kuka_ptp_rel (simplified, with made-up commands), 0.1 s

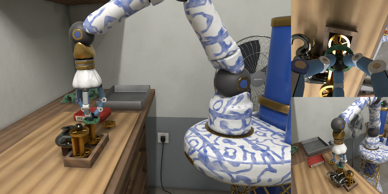R joints -4 25 -21 96 10 61 -157, 520 -94 130, 0 0 -100, -74 67 1, 15, tips 0 -15 146, 12 8 146, -16 7 147. Torso joints 508. Base. Camera 512 614 378, -24 -93 -28, -97 26 -3

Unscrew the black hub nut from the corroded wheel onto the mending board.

PTP_REL {A1 1.56, A2 -0.16, A3 1.96, A4 0.01, A5 -0.79, A6 0.00, A7 -3.50}
GRIP(1.4)
SET_thumb({thumb_x 0.5, thumb_y -4.6, thumb_z 2.0})
SET_index({index_x 5.7, index_y 2.4, index_z 3.0})
SET_middle({middle_x -8.4, middle_y 2.5, middle_z 4.0})
